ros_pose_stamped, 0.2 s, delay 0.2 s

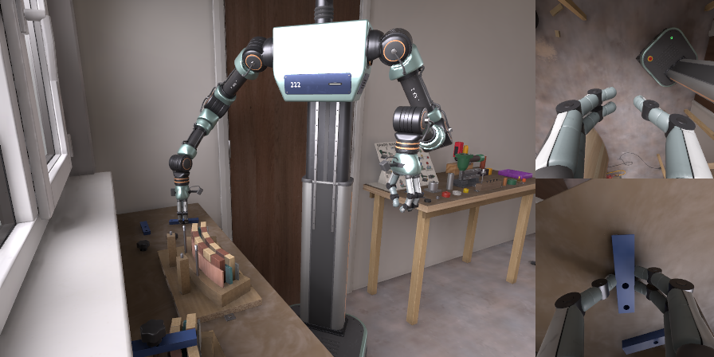R 195 -529 817, 5 2 -100, 85 52 5, 20, tips 0 -19 144, 12 19 146, -12 19 146. L 305 298 1018, 0 0 -100, -75 -66 1, 23, tips 0 21 145, 12 -19 146, -12 -19 146. Base. Camera 1266 289 1320, -90 -37 -25, -38 93 -1
right_pose: {position: {x: 0.1949, y: -0.5293, z: 0.8169}, orientation: {x: 0.488, y: 0.872, z: 0.021, w: 0.014}}
right_gripper: {position: 0.0204}
right_thumb: {thumb_x: 0.0000, thumb_y: -0.0186, thumb_z: 0.1442}
right_index: {index_x: 0.0115, index_y: 0.0190, index_z: 0.1456}
right_middle: {middle_x: -0.0115, middle_y: 0.0187, middle_z: 0.1460}
left_pose: {position: {x: 0.3047, y: 0.2977, z: 1.0180}, orientation: {x: 0.912, y: -0.411, z: -0.001, w: 0.003}}
left_gripper: {position: 0.0233}
left_thumb: {thumb_x: 0.0000, thumb_y: 0.0210, thumb_z: 0.1452}
left_index: {index_x: 0.0115, index_y: -0.0195, index_z: 0.1464}
left_middle: {middle_x: -0.0115, middle_y: -0.0195, middle_z: 0.1464}
base: {forward: 0.0000, left: 0.0000, turn_left: 0.000}

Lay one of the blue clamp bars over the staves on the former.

right_pose: {position: {x: 0.2029, y: -0.5228, z: 0.8340}, orientation: {x: 0.487, y: 0.873, z: 0.022, w: 0.014}}
right_gripper: {position: 0.0058}
right_thumb: {thumb_x: 0.0000, thumb_y: -0.0041, thumb_z: 0.1382}
right_index: {index_x: 0.0115, index_y: 0.0078, index_z: 0.1419}
right_middle: {middle_x: -0.0115, middle_y: 0.0062, middle_z: 0.1422}
left_pose: {position: {x: 0.3045, y: 0.2977, z: 1.0180}, orientation: {x: 0.912, y: -0.411, z: -0.001, w: 0.002}}
left_gripper: {position: 0.0242}
left_thumb: {thumb_x: 0.0000, thumb_y: 0.0218, thumb_z: 0.1452}
left_index: {index_x: 0.0115, index_y: -0.0194, index_z: 0.1463}
left_middle: {middle_x: -0.0115, middle_y: -0.0194, middle_z: 0.1463}
base: {forward: -0.0001, left: -0.0001, turn_left: 0.000}
